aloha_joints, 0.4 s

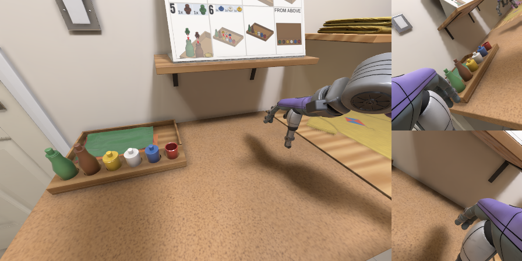R joints 148 96 -96 132 -114 71 -131, 467 -365 122, 13 -2 -99, 98 -17 13, 91, tips 15 -7 125, 24 100 126, 7 100 126, -10 40 66. L joints 126 110 -88 111 137 -53 -60, 414 389 98, 24 -24 -94, -66 67 -35, 51, tips 15 -14 124, 21 -80 125, 4 -80 125, -13 -81 122. Torso joints 253. Base. Head -17 36. Camera 214 -26 370, 77 -24 -59, -29 -96 0
[2.194, 1.912, -1.544, 1.942, 2.395, -0.918, -1.049, 0.53, 0.015, -0.014, 0.124, 0.021, -0.080, 0.125, 0.004, -0.080, 0.125, -0.013, -0.081, 0.122, 2.579, 1.670, -1.680, 2.303, -1.995, 1.243, -2.286, 0.95, 0.015, -0.007, 0.125, 0.024, 0.100, 0.126, 0.007, 0.100, 0.126, -0.010, 0.040, 0.066, 0.253, 0.000, 0.000, 0.000, -0.298, 0.628]

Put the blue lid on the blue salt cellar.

[2.194, 1.912, -1.544, 1.942, 2.393, -0.917, -1.048, 0.53, 0.015, -0.014, 0.124, 0.021, -0.079, 0.125, 0.004, -0.080, 0.125, -0.013, -0.080, 0.122, 2.575, 1.830, -1.644, 2.205, -1.916, 1.194, -2.527, 1.00, 0.015, -0.011, 0.124, 0.024, 0.104, 0.125, 0.007, 0.105, 0.126, -0.010, 0.040, 0.066, 0.253, 0.000, 0.000, 0.000, -0.297, 0.628]
